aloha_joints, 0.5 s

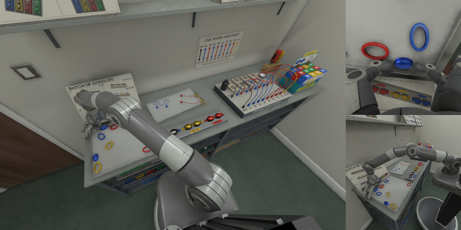R joints -39 67 6 47 -24 76 -88, 611 512 833, -3 6 -100, -31 95 7, 51, tips 0 -38 160, 30 124 157, 0 36 162, -30 125 157. Torso joints 731. Base. Camera 14 139 1594, 61 -15 -78, -24 -97 0
[-0.681, 1.166, 0.107, 0.827, -0.412, 1.333, -1.528, 0.34, 0.000, -0.038, 0.160, 0.030, 0.124, 0.157, 0.000, 0.036, 0.162, -0.030, 0.125, 0.157, 0.731, 0.000, 0.000, 0.000]

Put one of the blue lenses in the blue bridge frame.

[-0.681, 1.166, 0.107, 0.826, -0.412, 1.332, -1.528, 0.26, 0.000, -0.033, 0.158, 0.030, 0.124, 0.157, 0.000, 0.029, 0.160, -0.030, 0.125, 0.157, 0.731, 0.000, 0.000, 0.001]
